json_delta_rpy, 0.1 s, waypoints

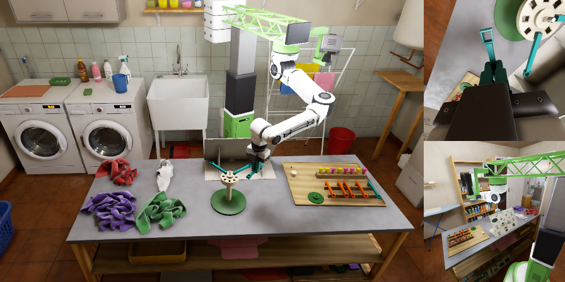R 687 -380 252, -1 0 -100, -92 -39 0, 9. Base. Camera 1477 -1005 1074, -74 37 -56, 44 90 0

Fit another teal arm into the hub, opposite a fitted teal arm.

{"arm": {"position": {"x": -35.0, "y": -116.5, "z": 10.0}, "rotation": {"roll": -0.3, "pitch": -0.6, "yaw": -7.3}, "grip": 0.00}, "base": {"forward": 0.1, "left": 0.0, "turn_left": -0.1}}
